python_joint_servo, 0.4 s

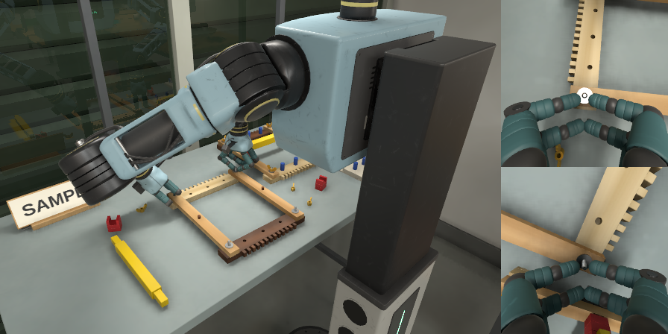R joints 65 21 -96 79 -112 72 -139, 463 -63 25, 0 0 -100, 92 38 0, 9, tips 19 -13 109, 19 13 109, -19 6 108, -19 -7 108. L joints 42 52 -68 86 -88 56 -157, 463 190 32, 2 -51 -86, -100 -6 1, 8, tips 19 12 109, 19 -12 110, -19 -7 108, -19 7 108. Torso joints 801. Base. Camera -341 589 641, 65 -57 -50, -66 -76 1
right.servo_j([1.129, 0.363, -1.677, 1.384, -1.946, 1.248, -2.430])
right.gripper.move(0.009)
right.move_thumb(0.019, -0.013, 0.109)
right.move_index(0.019, 0.013, 0.109)
right.move_middle(-0.019, 0.006, 0.108)
right.move_ring(-0.019, -0.007, 0.108)
left.servo_j([0.730, 0.903, -1.189, 1.500, -1.533, 0.971, -2.743])
left.gripper.move(0.008)
left.move_thumb(0.019, 0.012, 0.109)
left.move_index(0.019, -0.012, 0.110)
left.move_middle(-0.019, -0.007, 0.108)
left.move_ring(-0.019, 0.007, 0.108)
torso.move(0.801)
base.move(0.000, 0.000, 0.000)

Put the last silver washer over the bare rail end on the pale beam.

right.gripper.move(0.000)
right.move_thumb(0.019, -0.010, 0.108)
right.move_index(0.019, 0.010, 0.107)
right.move_middle(-0.019, 0.005, 0.107)
right.move_ring(-0.019, -0.006, 0.108)
left.servo_j([0.716, 0.879, -1.194, 1.460, -1.534, 0.955, -2.768])
left.gripper.move(0.000)
left.move_thumb(0.019, 0.009, 0.108)
left.move_index(0.019, -0.008, 0.107)
left.move_middle(-0.019, -0.007, 0.107)
left.move_ring(-0.019, 0.006, 0.108)
